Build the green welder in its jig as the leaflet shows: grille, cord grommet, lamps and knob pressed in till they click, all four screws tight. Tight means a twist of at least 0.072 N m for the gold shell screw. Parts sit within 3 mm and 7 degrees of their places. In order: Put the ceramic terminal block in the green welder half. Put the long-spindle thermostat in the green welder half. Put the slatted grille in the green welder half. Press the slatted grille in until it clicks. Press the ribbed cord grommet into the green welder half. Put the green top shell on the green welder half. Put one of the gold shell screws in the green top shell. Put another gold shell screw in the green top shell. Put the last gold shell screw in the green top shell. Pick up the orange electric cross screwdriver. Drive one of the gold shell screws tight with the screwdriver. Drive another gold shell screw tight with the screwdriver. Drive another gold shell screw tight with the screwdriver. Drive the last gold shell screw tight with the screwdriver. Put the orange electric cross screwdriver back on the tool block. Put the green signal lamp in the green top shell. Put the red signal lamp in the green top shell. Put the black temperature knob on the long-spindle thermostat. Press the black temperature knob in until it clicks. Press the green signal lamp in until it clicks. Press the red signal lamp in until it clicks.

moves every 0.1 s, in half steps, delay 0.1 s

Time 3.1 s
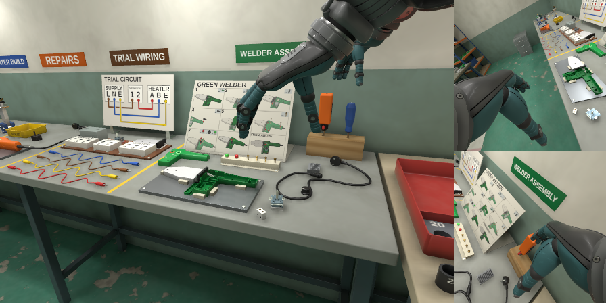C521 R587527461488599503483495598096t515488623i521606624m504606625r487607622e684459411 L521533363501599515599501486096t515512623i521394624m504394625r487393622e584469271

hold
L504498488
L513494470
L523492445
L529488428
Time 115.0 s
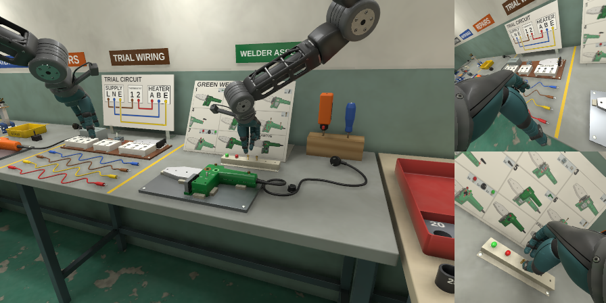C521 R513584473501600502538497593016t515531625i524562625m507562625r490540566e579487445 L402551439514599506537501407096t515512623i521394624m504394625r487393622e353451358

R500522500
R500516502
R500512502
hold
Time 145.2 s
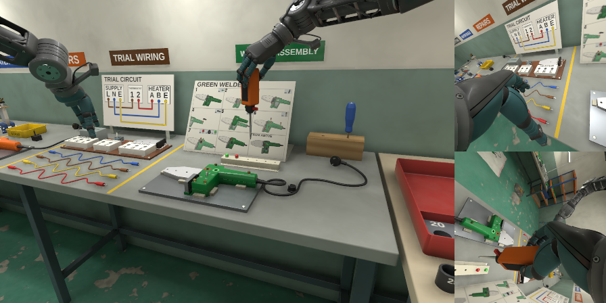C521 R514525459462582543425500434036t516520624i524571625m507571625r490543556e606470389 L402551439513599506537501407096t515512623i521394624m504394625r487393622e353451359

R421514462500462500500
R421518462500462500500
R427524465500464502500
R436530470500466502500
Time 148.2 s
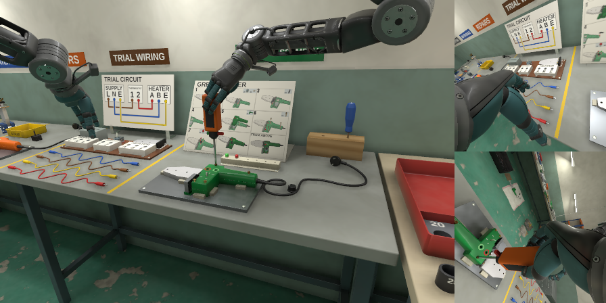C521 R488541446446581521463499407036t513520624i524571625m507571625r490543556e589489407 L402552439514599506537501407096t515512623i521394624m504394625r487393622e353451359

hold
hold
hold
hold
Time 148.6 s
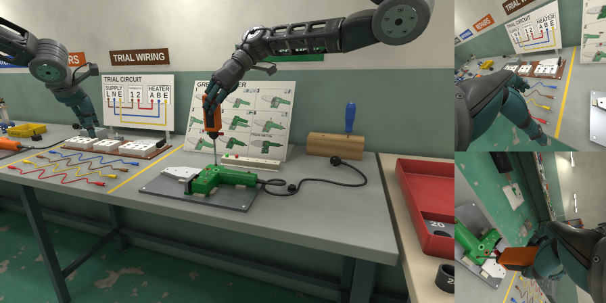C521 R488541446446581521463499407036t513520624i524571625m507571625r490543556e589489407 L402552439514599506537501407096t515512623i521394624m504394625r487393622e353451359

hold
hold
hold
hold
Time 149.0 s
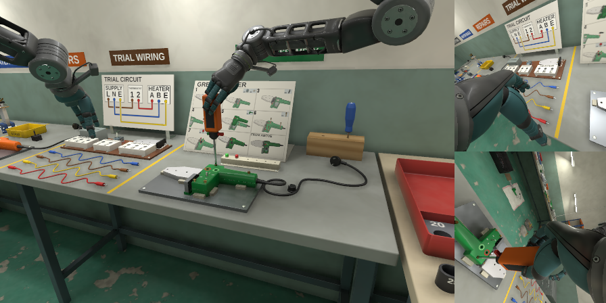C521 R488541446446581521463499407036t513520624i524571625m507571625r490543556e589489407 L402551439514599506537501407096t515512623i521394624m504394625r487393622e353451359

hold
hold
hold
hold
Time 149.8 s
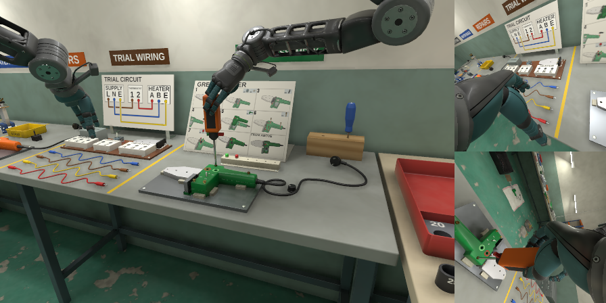C521 R488542446445581520464498407036t509519624i524568624m508571625r490543555e589489407 L402551438514599506537501407096t515512623i521394624m504394625r487393622e353451359

Rt511537488i498488497
hold
hold
R501506504503498496500
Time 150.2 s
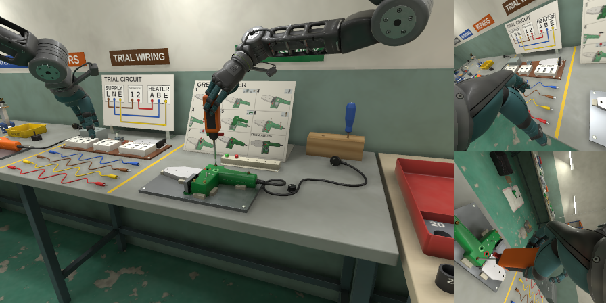C521 R488542446445581519465498406035t509519624i524568624m508571624r490543556e589490408 L402551439514599506537501407096t515512623i521394624m504394625r487393622e353451359

R499502506503492496500t512537488
R499500508505490497500
R499498506504488499500e490506511
R499498504502488498500
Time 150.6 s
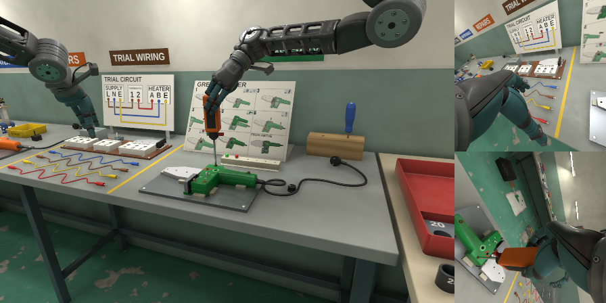C521 R488541447445582515472499404036t513519625i524569625m507571625r490543556e588491411 L402551438514599506537501407096t515512623i521394624m504394625r487393622e353451359

R499498504500488498500i497486496
R501496504500486500500
R500496502500486500500
R500494502500484500500
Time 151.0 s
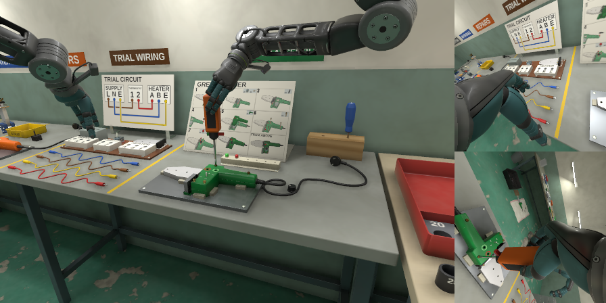C521 R488541447444582510483500402036t516520625i523571625m507571625r490543556e586492414 L402551439513599506537501407096t515512623i521394624m504394625r487393622e353451359

R500492502500482500500
R500490502500484500500t503536488i498483496
R500492502500488500500
R500496500500492500500t500535487
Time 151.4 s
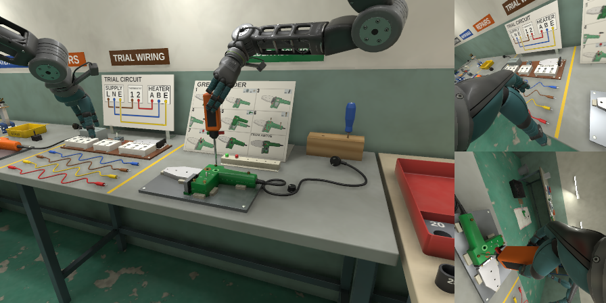C521 R488540447443582503494500400036t519520625i523572625m507570625r490543556e584492419 L402551439513599506537501407096t515512623i521394624m504394625r487393622e353451359

hold
hold
R497482493498506502500t499535488
R493464483498510502500
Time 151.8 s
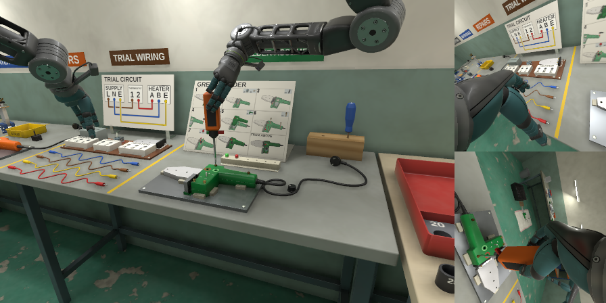C521 R488539447443582502497500400036t518521624i523572625m507571625r490543556e584493420 L402551438514599506537501407096t515512623i521394624m504394625r487393622e353451359

R482460459498516500500
R469466439498522500500
R461478421498526502500
R458490415498528502500t500534488i499483495e500498421
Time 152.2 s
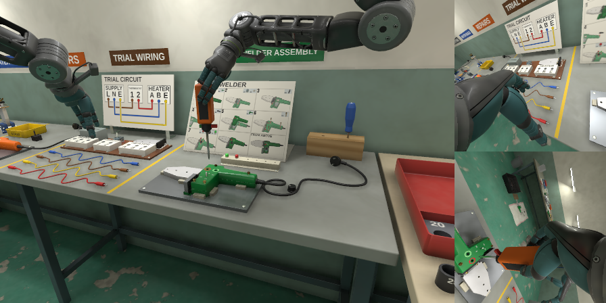C521 R484532440444582507485499401036t516521624i523572625m507571626r490543556e585492414 L402551439514599506537501407096t515512623i521394624m504394625r487393622e353451359

R462506419498526502500e496496420
R466518432498522502500e494494432
R480526459498516502500
R491528478498510500500
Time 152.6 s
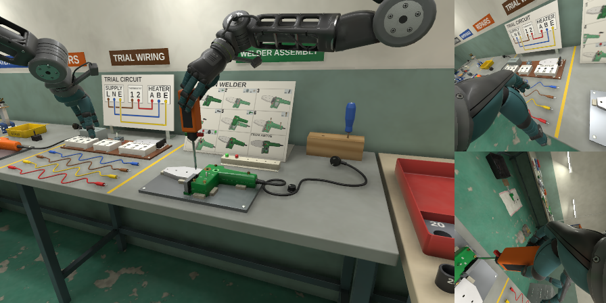C521 R475534422445582517466497406036t514521624i524571625m507572626r490543556e585491399 L402551438514599506537501407096t515512623i521394624m504394625r487393622e353451359

R499520494500506500500
hold
hold
hold
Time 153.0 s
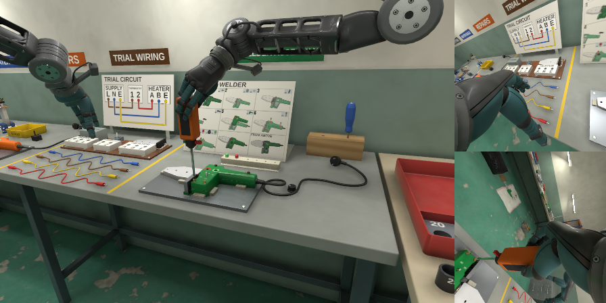C521 R474538421446582519462496407036t514520624i524571625m507572626r490543556e585491395 L402551438514599506537501407096t515512623i521394624m504394625r487393622e353451359

R497502504
R497506506
hold
hold
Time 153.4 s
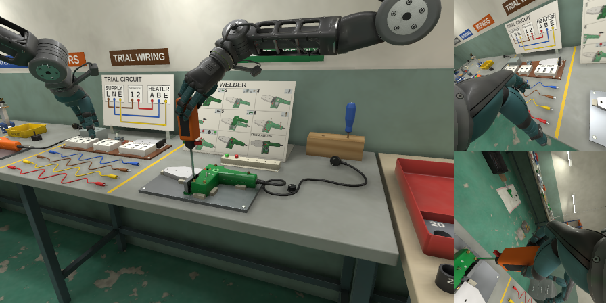C521 R474539422446582519462496407036t514520624i524571625m507572626r490543556e584491395 L402551439514599506537501407096t515512623i521394624m504394625r487393622e353451359

hold
R500504500
R500510500
R502512500
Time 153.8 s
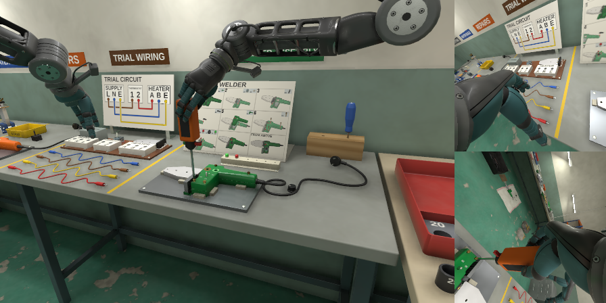C521 R474540422446582519462496407036t514520624i524571625m507572626r490543556e584491395 L402551439514599506537501407096t515512623i521394624m504394625r487393622e353451359

R502512500
R504518499
R506522499
R508522499
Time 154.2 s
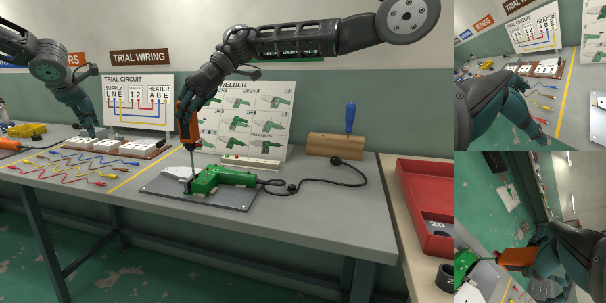C521 R474541421445581519462496407035t511520624i524570625m507571625r490543556e584491395 L402551439514599506537501407096t515512623i521394624m504394625r487393622e353451359

Rt507535489
hold
hold
hold
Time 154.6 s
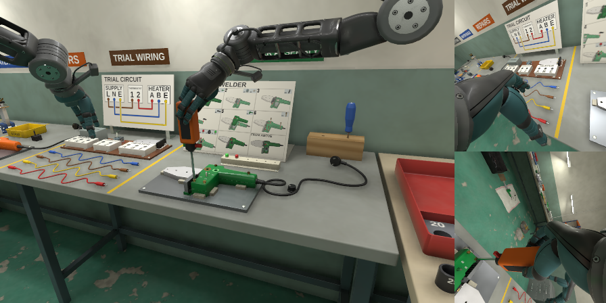C521 R474541421444581518462495407036t511520624i524570625m507571625r490543556e585491395 L402552439514599506537501407096t515512623i521394624m504394625r487393622e353451359

hold
hold
hold
hold
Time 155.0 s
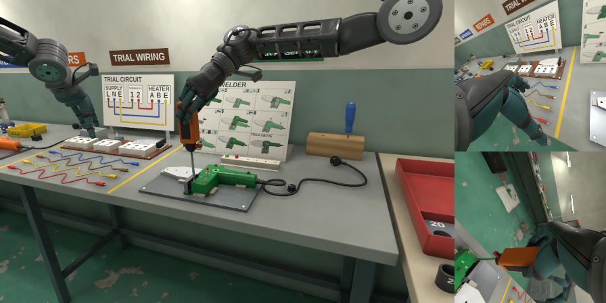C521 R474541421444581518462495407036t511520624i524570625m507571625r490543556e585491395 L402552439514599506537501407096t515512623i521394624m504394625r487393622e353451359

hold
hold
hold
hold
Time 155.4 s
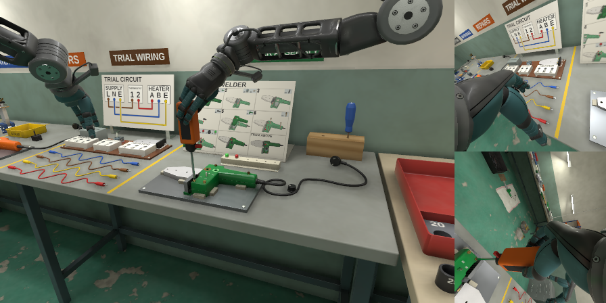C521 R474541421444581519462495407036t511520624i524570625m507571625r490543556e585491395 L402551439514599506537501407096t515512623i521394624m504394625r487393622e353451359

hold
hold
hold
hold
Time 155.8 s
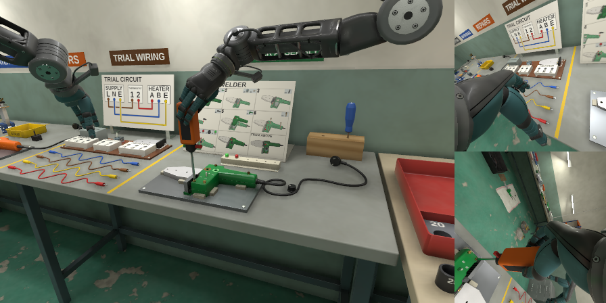C521 R474541421444581519462495407036t511520624i524570625m507571625r490543556e585491395 L402551439514599506537501407096t515512623i521394624m504394625r487393622e353451359

hold
hold
hold
hold
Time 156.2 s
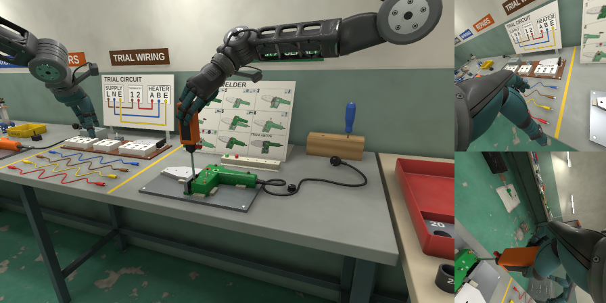C521 R474542421445581519462496407036t511520624i524570625m507571625r490543556e585491395 L402551439514599506537501407096t515512623i521394624m504394625r487393622e353451359

hold
hold
hold
Rt511536488i498488497
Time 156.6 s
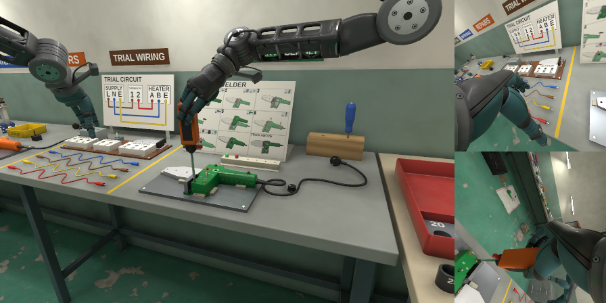C521 R474542421444581517464495407035t507519624i524568624m508571625r490543555e585491395 L402551438514599506537501407096t515512623i521394624m504394625r487393622e353451359

hold
Rt513537488
hold
hold
R501508506505498497500
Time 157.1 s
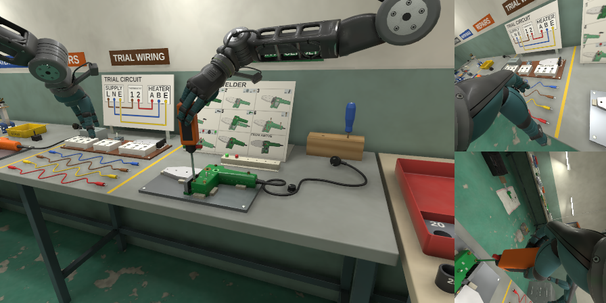C521 R474542421444581517464494407035t508519624i524568624m508571625r490543556e584491396 L402551438514599506537501407096t515512623i521394624m504394625r487393622e353451359

R499502506505492497500t514537488
R499500508505490497500
R499498506503490496500
R499498506502488498500
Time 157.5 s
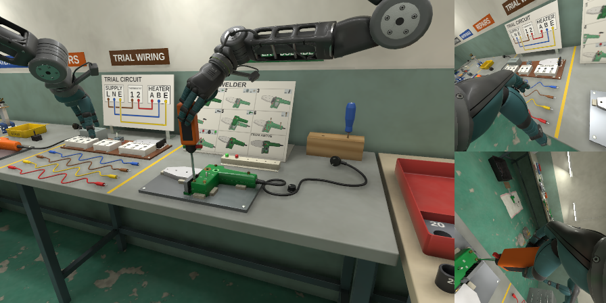C521 R474542421444582513472496404036t511519624i524569625m508571625r490543556e583492399 L402551438514599506537501407096t515512623i521394624m504394625r487393622e353451359

R499498506502488500500
R501496504500486500500
R502496502500486500500i497485496m498483494
R500494502500484500500
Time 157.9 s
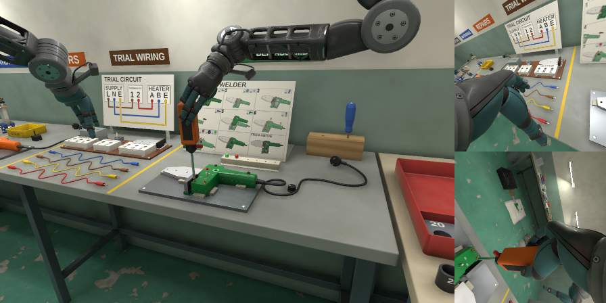C521 R474541422443582507483497402036t515520624i524570625m507571625r490543556e581494403 L402551439513599506537501407096t515512623i521394624m504394625r487393622e353451359

R498492502500484500500
R498490502500484500500t504536488
R500492500498488500500
R502496500498494500500t501535488i499483495m499484494
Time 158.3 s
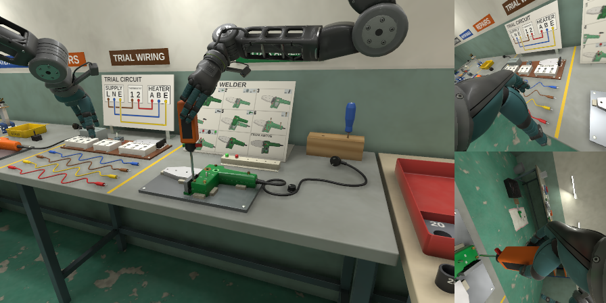C521 R474540422443582501494497400036t518520624i523571625m506571625r490543556e579496408 L402551439513599506537501407096t515512623i521394624m504394625r487393622e353451359

hold
hold
R502490498500506500500t500535488
R509480495500514500500
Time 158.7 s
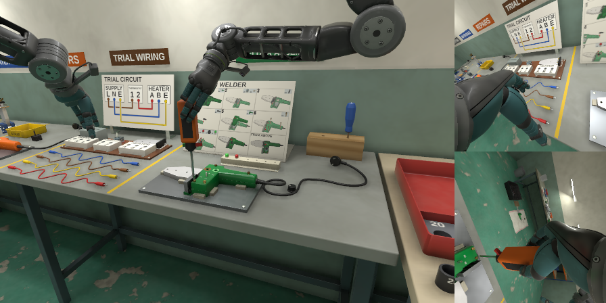C521 R474540422443582500495497400036t517520624i524571625m506571625r490543556e578496409 L402551439514599506537501407096t515512623i521394624m504394625r487393622e353451359

R518478489498524502500
R527482482498530502500t500535488
R531490480498532502500
R529496482498530502500
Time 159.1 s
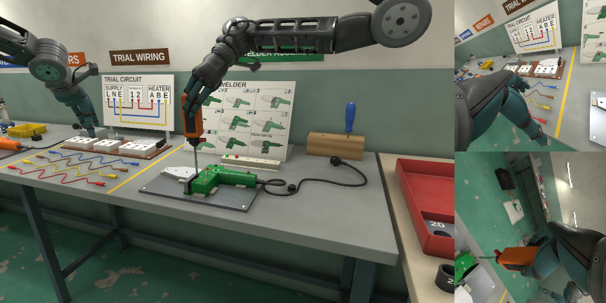C521 R477536420443582508480496402036t515520624i524571625m506571625r490543556e585492403 L402551439514599506537501407096t515512623i521394624m504394625r487393622e353451359

R520506487500524502500
R511512492500516500500
R505510497t501534489
R502504500500502500500
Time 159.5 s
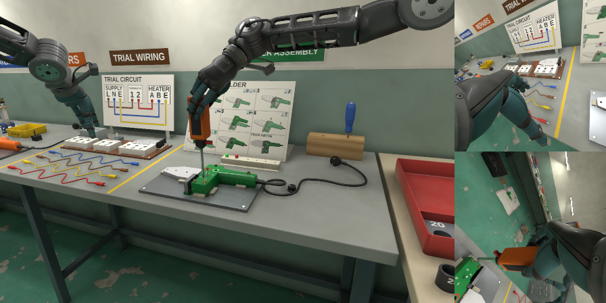C521 R482537417445581517463495407036t513520624i524571625m506572626r490543556e593485394 L402551438514599506537501407096t515512623i521394624m504394625r487393622e353451359

hold
hold
R500502502
R501506504
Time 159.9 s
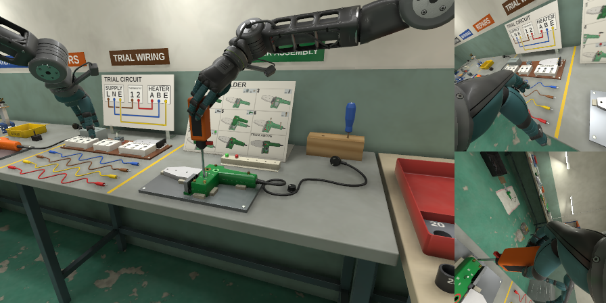C521 R482538418445581518463495407036t512520624i524570625m506572626r490543556e593484394 L402551438514599506537501407096t515512623i521394624m504394625r487393622e353451359

R501504504
hold
R500500500
hold
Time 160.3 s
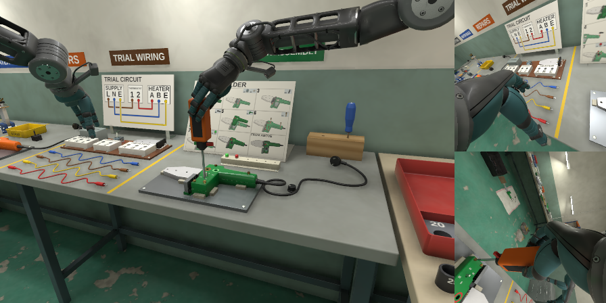C521 R482539418445581518463495407036t512520624i524570625m506572626r490543556e593485394 L402551439514599506537501407096t515512623i521394624m504394625r487393622e353451359

hold
R500504500
R500508500
R500512500
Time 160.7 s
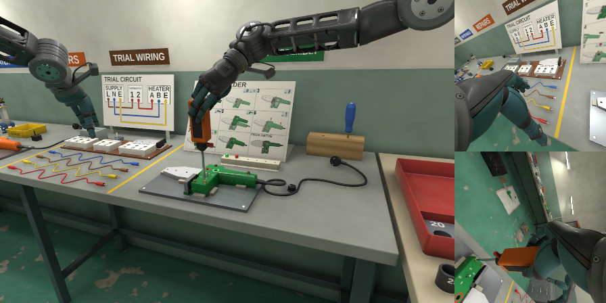C521 R482540418445581518463495407036t512520624i524570625m506572626r490543556e593485394 L402551439514599506537501407096t515512623i521394624m504394625r487393622e353451359

R502514500
R504516501
R506522501
R506522501
